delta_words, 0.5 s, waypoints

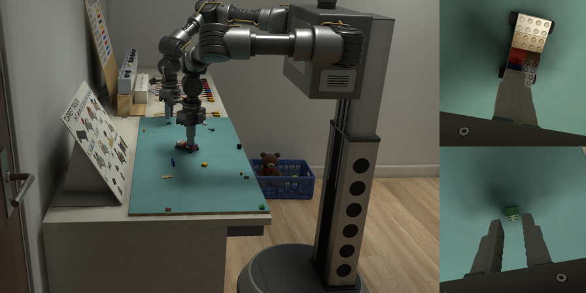R -187 616 1917, 0 100 0, 28 0 96, 22. L -79 614 1612, 0 100 0, 61 0 79, 0. Base. Camera 668, 2 36 93, 100 -4 0

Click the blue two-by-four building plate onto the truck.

R left 2 down 1 tipaway 0 L right 0 tipaway 0 B500500500
